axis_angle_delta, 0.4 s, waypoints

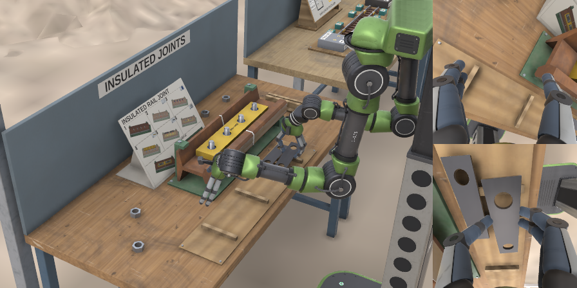R 432 -112 66, 0 1 -100, -100 -3 0, 42, tips 0 -29 144, 12 30 146, -12 30 147. L 543 343 144, 47 -1 -88, 41 -88 23, 126, tips 0 75 145, 12 -74 146, -12 -73 147. Base. Camera -364 1812 1415, 43 -73 -54, -86 -51 0

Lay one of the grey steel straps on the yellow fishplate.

right position: 0.0 0.0 0.7; rotation: -0.55 0.83 0.04 0.1; gripper: 2.7; thumb: 0.0 2.8 -1.1; index: 0.0 -2.3 -0.7; middle: 0.0 -2.4 -0.8
left position: 0.0 0.0 0.0; index: 0.0 0.1 0.0; middle: 0.0 0.0 0.0
base: 0.0 0.0 0.0
